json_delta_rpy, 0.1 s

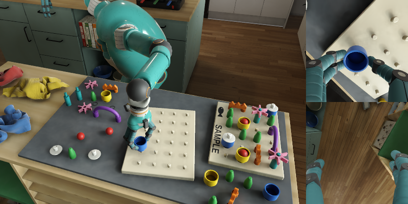R 364 -377 1057, 0 1 -100, 32 95 1, 126, tips 0 -75 146, 12 74 147, -12 74 147. L 260 774 941, 2 1 -100, -98 -17 -2, 37, tips 0 27 144, 12 -28 146, -12 -27 146. Base. Camera 489 1354 1661, -33 -68 -65, -89 45 -2

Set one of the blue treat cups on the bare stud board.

{"left": {"position": {"x": -1.2, "y": 0.1, "z": -1.6}, "rotation": {"roll": 0.2, "pitch": -0.1, "yaw": -0.3}, "grip": 0.18}}
